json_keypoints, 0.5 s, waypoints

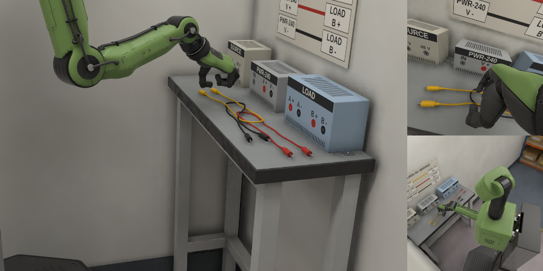R 540 -191 49, 21 27 -94, 87 -50 5, 16, tips 17 25 107, 17 69 108, 6 44 74, -10 40 66. Base. Camera -409 -1292 460, 59 72 -36, 78 -62 4
{"arm": {"points": [514.3, -223.1, 162.3, 524.1, -182.4, 48.4, 555.0, -200.1, 50.3], "thumb": [17.0, 25.5, 106.8], "index": [17.0, 68.6, 107.7], "middle": [6.2, 43.6, 74.4], "ring": [-10.0, 40.3, 65.9]}, "base": [0.0, 0.0, 0.000]}

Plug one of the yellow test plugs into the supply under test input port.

{"arm": {"points": [514.9, -221.9, 161.7, 524.6, -181.3, 47.8, 555.6, -199.0, 49.7], "thumb": [17.0, 25.4, 106.8], "index": [16.8, 68.7, 107.7], "middle": [6.1, 43.6, 74.6], "ring": [-10.0, 39.7, 65.6]}, "base": [0.0, 0.0, 0.108]}
